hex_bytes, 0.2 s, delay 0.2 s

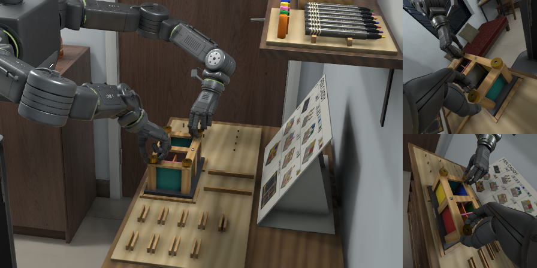R -96 749 1381, -1 100 0, 89 1 45, 23, tips 13 22 105, 20 57 105, 5 57 105, -8 33 55, -17 32 50. L 22 750 1544, 0 100 0, 45 0 89, 33, tips 13 -17 105, 20 -62 105, 5 -62 105, -8 -34 55, -18 -33 50. Base. Camera 868, 2 44 90, 100 -4 0

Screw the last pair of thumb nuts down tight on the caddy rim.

7FF7F97FB80180392FF808268F77847F377A7CE7F37857C68018057E67FD8067EB80080080080080080098F800800800800800800800800800800800800800800800800800800
